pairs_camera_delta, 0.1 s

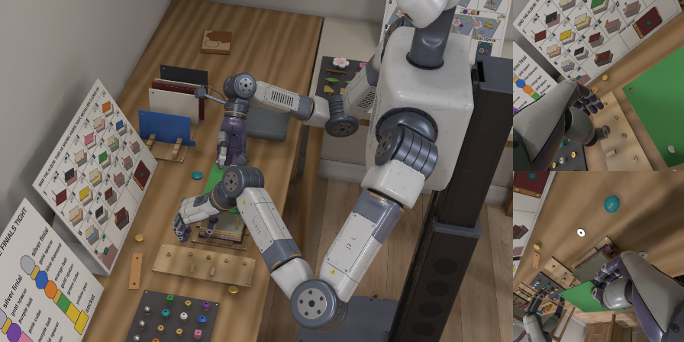R -90 -11 1824, -10 74 -66, -12 66 75, 0, tips 16 42 123, 21 55 125, 4 55 124, -12 54 121, -27 54 109. L -140 144 1686, -6 75 66, 98 15 -9, 31, tips 15 -24 125, 21 -70 126, 4 -70 126, -12 -70 122, -28 -72 110. Base. Camera 1325, 6 -75 -66

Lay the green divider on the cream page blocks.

R: position x=+0 y=+7 z=+6 rotation rx=+2.0 ry=+0.2 rz=-1.3 grip=+1 thumb thumb_x=+2 thumb_y=+15 thumb_z=-6 index index_x=-1 index_y=-13 index_z=-6 middle middle_x=+0 middle_y=-4 middle_z=-1 ring ring_x=+0 ring_y=-1 ring_z=+0 little little_x=+0 little_y=+0 little_z=+0 | L: position x=+0 y=+0 z=+0 grip=-1 thumb thumb_x=+0 thumb_y=+0 thumb_z=+0 index index_x=+0 index_y=+1 index_z=+0 middle middle_x=+0 middle_y=+0 middle_z=+0 ring ring_x=+0 ring_y=+0 ring_z=+0 little little_x=+0 little_y=+0 little_z=+0 | base forward=+0 left=+0 turn_left=+0.0
